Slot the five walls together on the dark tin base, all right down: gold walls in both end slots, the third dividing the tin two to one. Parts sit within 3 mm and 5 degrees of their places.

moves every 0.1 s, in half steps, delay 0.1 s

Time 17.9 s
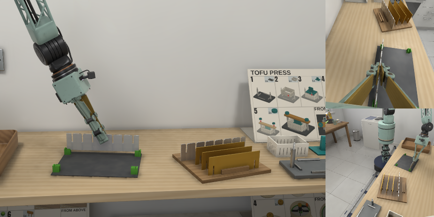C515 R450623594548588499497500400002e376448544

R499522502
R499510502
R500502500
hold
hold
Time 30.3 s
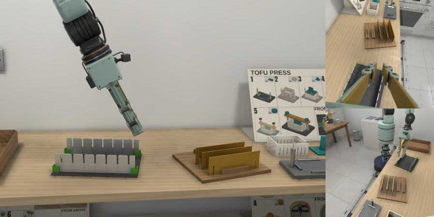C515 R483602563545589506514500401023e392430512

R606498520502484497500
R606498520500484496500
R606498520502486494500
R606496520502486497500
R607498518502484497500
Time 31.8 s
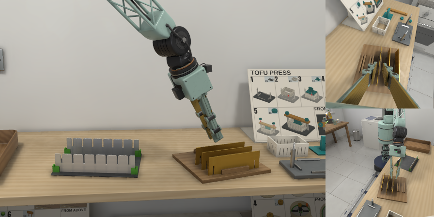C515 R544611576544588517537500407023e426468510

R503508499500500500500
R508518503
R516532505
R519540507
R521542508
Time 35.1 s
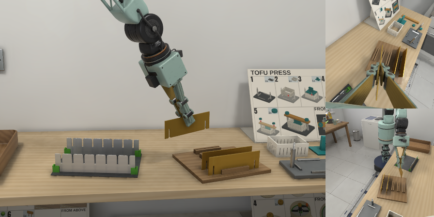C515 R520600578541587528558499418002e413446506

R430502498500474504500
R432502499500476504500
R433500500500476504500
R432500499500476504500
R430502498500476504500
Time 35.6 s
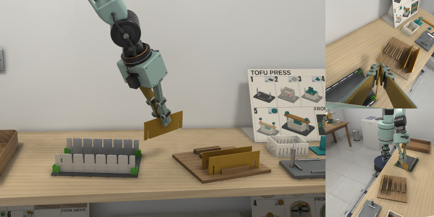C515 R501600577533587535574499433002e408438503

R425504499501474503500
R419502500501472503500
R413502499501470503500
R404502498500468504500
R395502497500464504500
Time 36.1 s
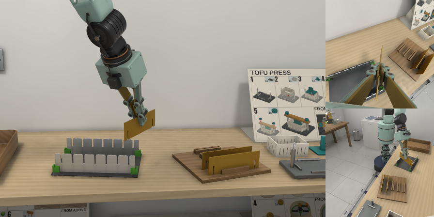C515 R481600577524588541588498452002e403431501

R391504497498462503500
R388504497500464504500
R388504497500466504500
R390504498500468504500
R390504498500472504500
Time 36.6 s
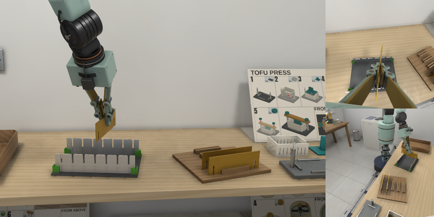C515 R453600575511588546598498480002e395424500

R392510498500478504500
R402520497501484503500
R417530499
R448534500
R474532500500496504500
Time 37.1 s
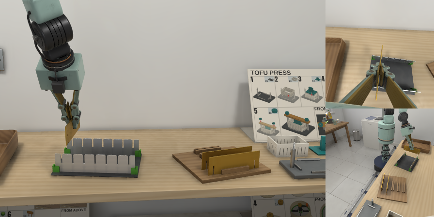C515 R426605575503588547600498496002e388422505

R491520499
hold
R499500497500500500500
R500500500
hold
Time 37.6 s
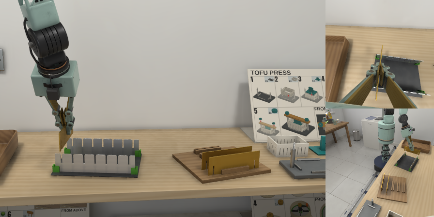C515 R424608575501588547600500498002e390424506

hold
R500506500
R499514502501502498500
R501520503
R502522501
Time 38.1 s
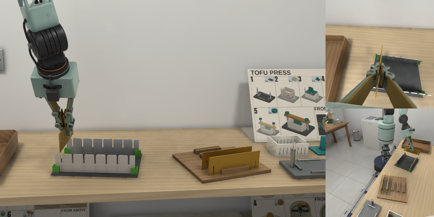C515 R424609575502588547600500497002e390425507

R500526500
R500532500
R500538500
R502542501
R500546500
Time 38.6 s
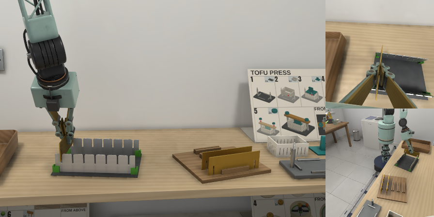C515 R424617575502588547600499497002e394431511

R500542500
R501530498
R501518498
hold
hold
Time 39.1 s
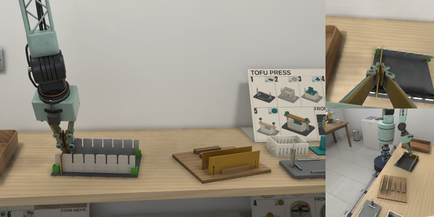C515 R424626575502588548600499497002e399438515

R499504502
hold
R499504502498500499517
hold
hold
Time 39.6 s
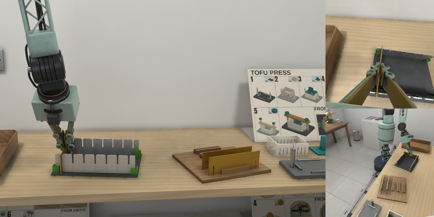C515 R424626575503588548600499497003e399438515

hold
hold
hold
R501484498
R500462500
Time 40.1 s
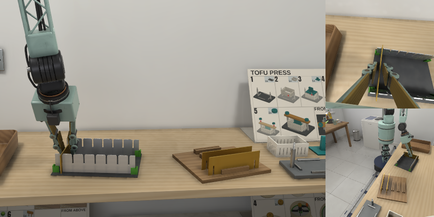C515 R424626575503588547600499497023e398437515

R498434499
R506416499499500502500
R528412497499504502500
R556420493498512503500
R583448493497520505500
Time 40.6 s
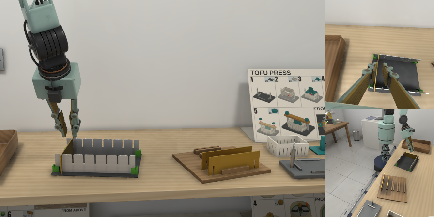C515 R429606574504588547600499492023e390423504

R602472492495528504500
R610492492495532504500
R608496491496534502500
R605498491497534501500
R601498494496534500500
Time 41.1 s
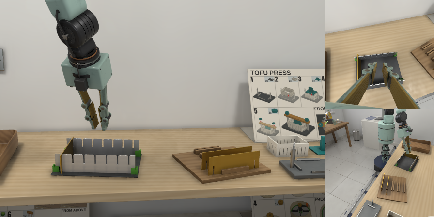C515 R457602572512591541594503466023e397425500

R599498494497532498500
R596498495498532496500
R594500494498532496500
R591498494499530494500
R590498496499530494500
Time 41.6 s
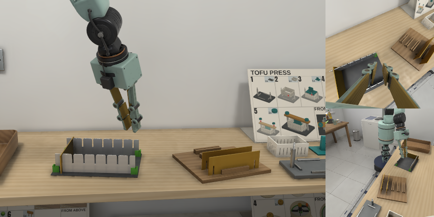C515 R479602570520592534582503443023e402430500

R589500495502530494500
R590498493502530494500
R589500491501530491500
R589502495501530491500
R587502494501530491500
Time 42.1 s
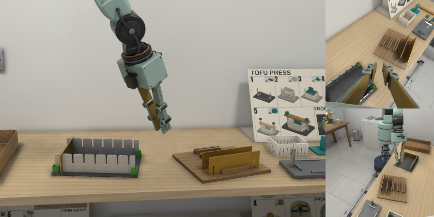C515 R503601568531591528565501424023e409437500

R596502490502530489500
R605500491505530489500
R608506491504528490500
R612510488503524492500
R604524493501518491500
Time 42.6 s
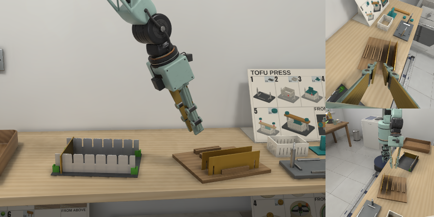C515 R532602565541589520542501409023e420451502

R593536500501512491500
R568542505
R544540505
R522526502
hold
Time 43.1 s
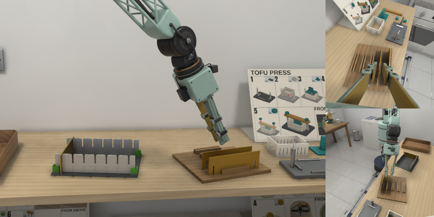C515 R548610566544588518537500407023e428465503

hold
hold
hold
hold
R502508501
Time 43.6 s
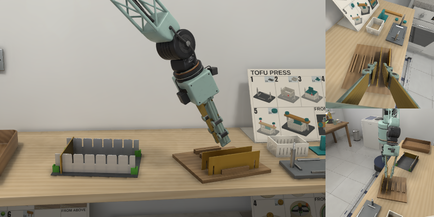C515 R548611566546587518537500407023e429465504

R506518502
R514532504
R519540507500502500500
R522546510
R522544510
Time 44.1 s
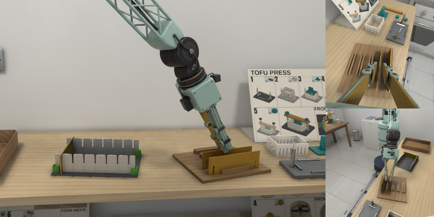C515 R551618567545588518537500407023e431471505

R516532505
R511520505
R504510500
R503504499
hold
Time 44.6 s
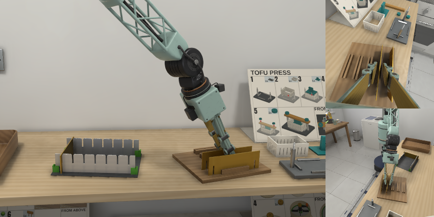C515 R554625569545587518536500407023e434480506

hold
R500500500500500500477
hold
hold
hold
hold
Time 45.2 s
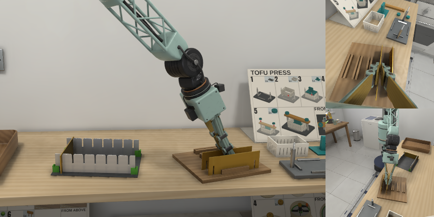C515 R554624569546587518536500407002e434480506

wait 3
R499484502
R499466502
R498438499
R496422500499498502500
R476412501499496502500
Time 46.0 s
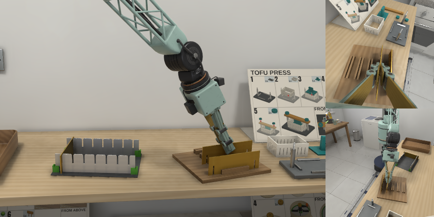C515 R554618569546587518537500407002e433475506

R453416503499492502500
R437442505499482502500
R431470504499470502500
R436492504500466504500
R441498503500468504500
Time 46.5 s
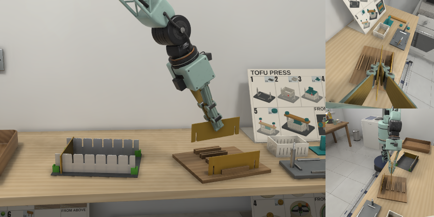C515 R542600570544587523549499413002e424456502

R444500502501470506500
R446502503501470503500
R446500503501468503500
R442502506500468504500
R437502505500466504500
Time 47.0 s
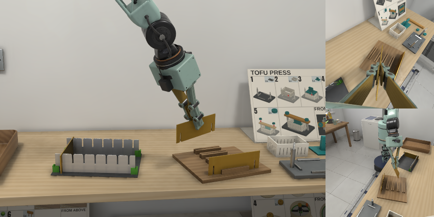C515 R527600570536587534571498429002e420448498

R433500505501464503500
R432502506501462503500
R430502505501462506500
R429502504501460506500
R430502505501460503500
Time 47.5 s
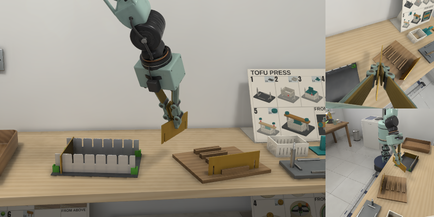C515 R510600571524587543589498454002e417442495

R429502504501462503500
R423504505500462504500
R417504504500462504500
R414512504501468503500
R416524506501478503500
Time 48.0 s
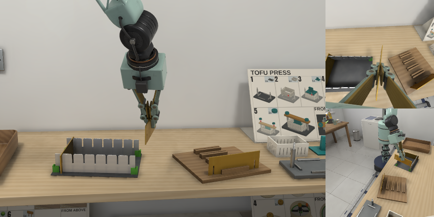C515 R490600573508587548599498487002e415439493

R435534506500488504500
R465536503500494504500
R487526501
hold
R498500499
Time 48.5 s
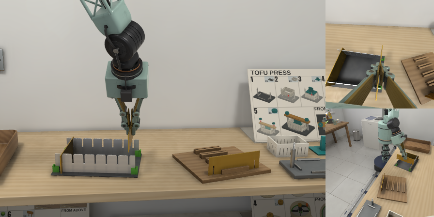C515 R476608574501587549600500497002e414440496

hold
hold
R500506500
R500512500
R502520501
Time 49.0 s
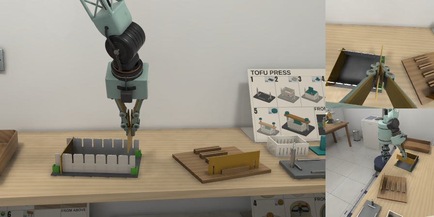C515 R476608573501587549600500497002e414440496

R500522500
R500526500
R500530500
R500536500
R500542500
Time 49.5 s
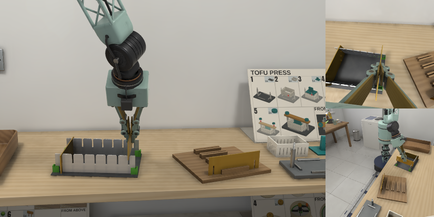C515 R476614574501587549600500498002e417444498

R500544500
R500546500
R500536500
R500522500
R500508500
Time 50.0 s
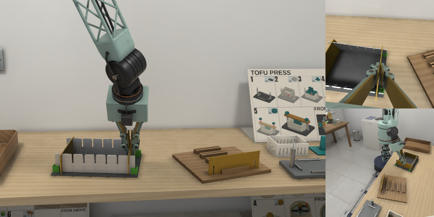C515 R476626574501587549600500498002e421452500

hold
hold
R500504500500500500517
hold
hold
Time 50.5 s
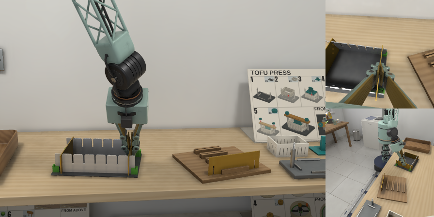C515 R476626574501587549600500497005e422452501

hold
hold
hold
hold
R500482500
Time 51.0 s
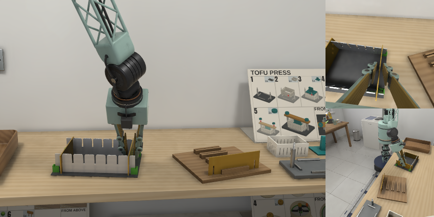C515 R476627574501587549600500497023e422453501

R500462500
R501432498
R505416496498502499500
R526410493498512499500
R549422486499524502500
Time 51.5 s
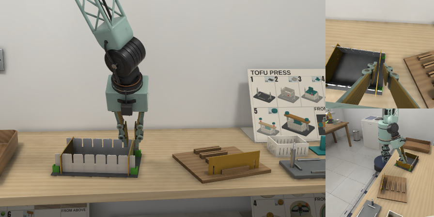C515 R477612573503587549600499496023e415440496

R567452481499532502500
R575474479499536502500
R576492482500540500500
R577498480500540500500
R578500479499540497500
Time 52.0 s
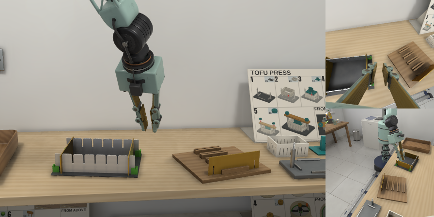C515 R493602569515588546595501468023e414438493

R579502477499540497500
R577502480499540497500
R572500480499540497500
R565500484498536496500
R559502486498532496500
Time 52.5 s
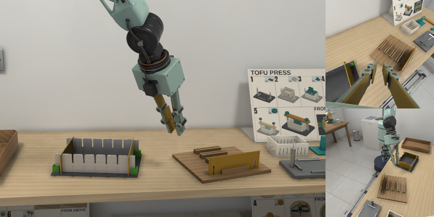C515 R515602562530588537576502435023e418442493

R555502488498528496500
R554502487499528497500
R550502485499528497500
R553504484499528497500
R560506484497528498500
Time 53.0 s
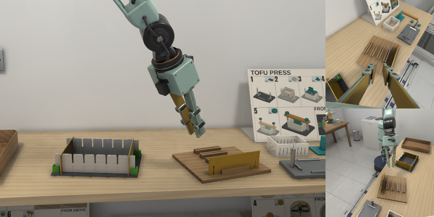C515 R528602559537588529560502420023e421446494

R566510483497528498500
R574520485499526497500
R579536489499522497500
R570546495499514497500
R545544500
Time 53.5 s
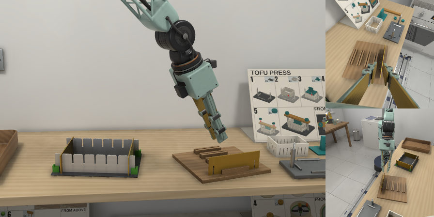C515 R546606555542589519540501408023e428458496

R521528501
R508512503
R502504501
hold
hold
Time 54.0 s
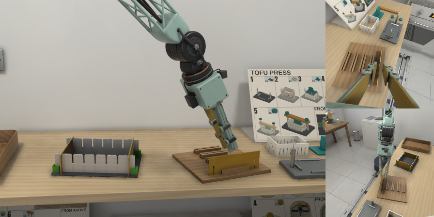C515 R552612556543588518537501407023e432466497

hold
R503508502
R507516504
R513530506
R519536507
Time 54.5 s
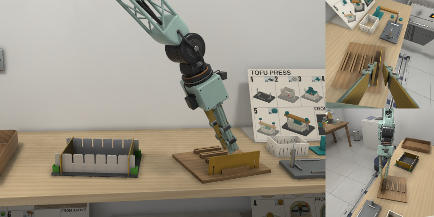C515 R553613556544588518537501407023e433467498

R522544507
R521542508499502497500
R516532505
R511520505501500498500
R504510500
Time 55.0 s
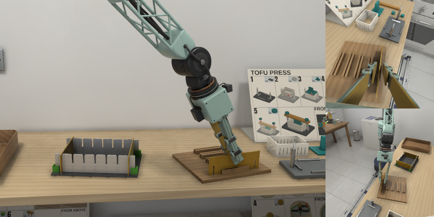C515 R558623558544588517537500407023e437478500

hold
hold
hold
R500500500500500500477
hold
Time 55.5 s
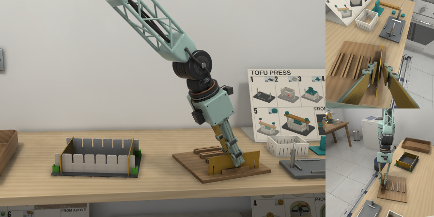C515 R558624558544588518537500407023e438479500

hold
hold
hold
hold
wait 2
R500484500
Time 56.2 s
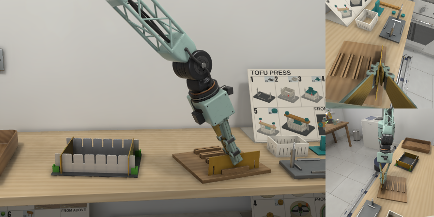C515 R558624558544588518537500407002e438479500

R500464500
R498436499
R493420500
R473410504499498502500
R450416508499494502500
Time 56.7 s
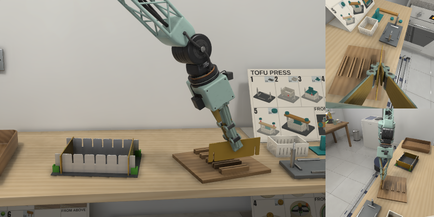C515 R557611558545588518537500407002e434471498

R421444511499486502500
R403472514499478502500
R403494514499472502500
R410500514498470503500
R419502512498470506500
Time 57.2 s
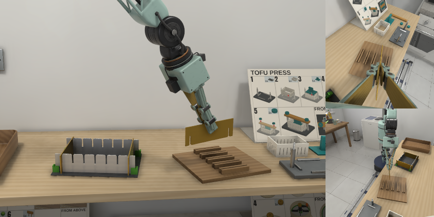C515 R536600561543587525552499415002e422451497

R421502511498470506500
R421500511498470506500
R420502513500470504500
R420502513500470504500
R416502513501470503500
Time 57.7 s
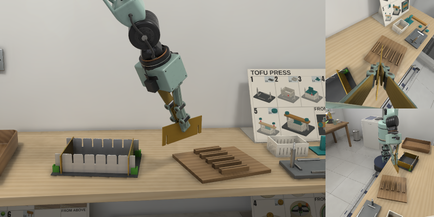C515 R513600565534588535574498433002e415440495

R410500514501468506500
R403502514500464504500
R399504514500462504500
R393502515500462504500
R393502515500460504500
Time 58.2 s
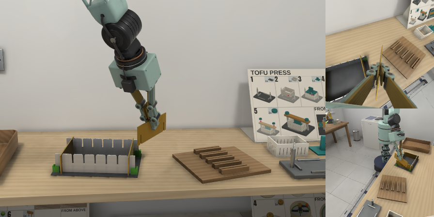C515 R491600568523588542589498455002e409434494

R392504517500460504500
R392504517501462506500
R390504515502464504500
R390504515501468503500
R392506517500474504500
